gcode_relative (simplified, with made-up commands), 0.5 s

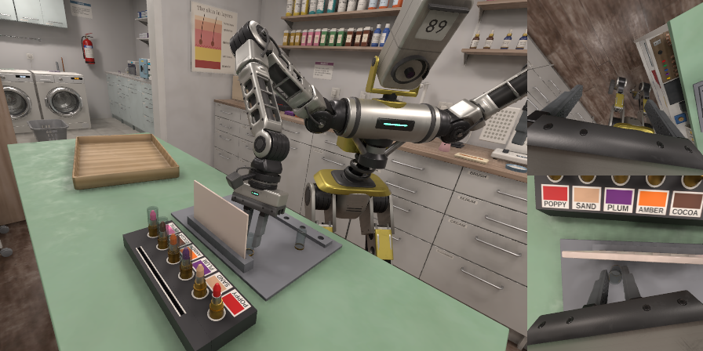R 389 -424 48, 21 -15 -97, -57 -82 0, 23. L 337 222 305, 0 0 -100, 0 -100 0, 110. Base. Camera 884 -457 398, -92 9 -37, 6 99 9

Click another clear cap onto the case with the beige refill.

T1 G91 G1 X0.1 Y0.1 Z20.3 A0.0 B0.0 C0.2 S0.0
